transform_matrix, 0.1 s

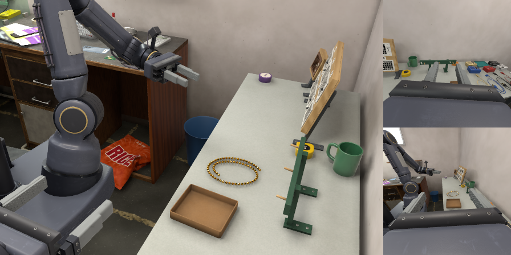R 388 -119 380, -8 99 -7, 100 9 4, 110. L 258 429 307, 99 -11 -11, -11 -99 5, 43. Camera 723 -363 757, -41 72 -55, 86 51 3
right matrix: -0.043 0.996 -0.084 0.388 0.067 0.086 0.994 -0.119 0.997 0.037 -0.070 0.380; gripper: 0.110
left matrix: 0.113 -0.106 0.988 0.258 0.034 -0.993 -0.111 0.429 0.993 0.046 -0.108 0.307; gripper: 0.043

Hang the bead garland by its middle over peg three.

right matrix: -0.043 0.996 -0.084 0.388 0.066 0.087 0.994 -0.119 0.997 0.038 -0.070 0.380
left matrix: 0.212 -0.049 0.976 0.278 0.042 -0.997 -0.059 0.414 0.976 0.054 -0.209 0.257; gripper: 0.030
